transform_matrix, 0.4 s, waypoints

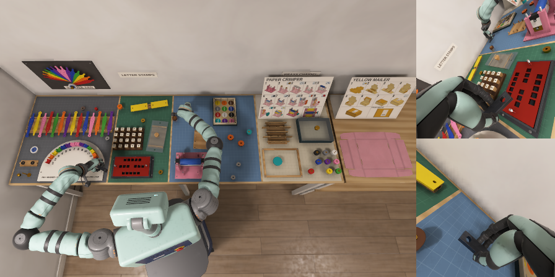R 698 -352 59, 0 0 -100, 87 -49 0, 13, tips 12 26 104, 20 51 106, 6 52 105. L 477 223 198, 0 0 -100, -67 74 0, 13, tips 13 -26 104, 21 -51 106, 6 -51 105. Base. Camera -30 -203 1420, 34 -14 -93, -37 -93 0
right matrix: 0.495 0.869 0.000 0.698 0.869 -0.495 -0.003 -0.352 -0.003 0.002 -1.000 0.059; gripper: 0.013; thumb: 0.012 0.026 0.104; index: 0.020 0.051 0.106; middle: 0.006 0.052 0.105
left matrix: -0.743 -0.670 0.001 0.477 -0.670 0.743 -0.004 0.223 0.002 -0.003 -1.000 0.198; gripper: 0.013; thumb: 0.013 -0.026 0.104; index: 0.021 -0.051 0.106; middle: 0.006 -0.051 0.105
base: 0.000 0.000 0.000

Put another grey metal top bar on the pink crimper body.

right matrix: 0.238 0.971 0.002 0.688 0.971 -0.238 0.003 -0.346 0.003 0.001 -1.000 0.111; gripper: 0.000; thumb: 0.015 0.046 0.097; index: 0.018 0.039 0.102; middle: 0.005 0.043 0.101
left matrix: -0.899 -0.438 0.001 0.456 -0.438 0.899 0.006 0.125 -0.003 0.005 -1.000 0.196; gripper: 0.000; thumb: 0.015 -0.046 0.096; index: 0.018 -0.040 0.102; middle: 0.005 -0.042 0.100
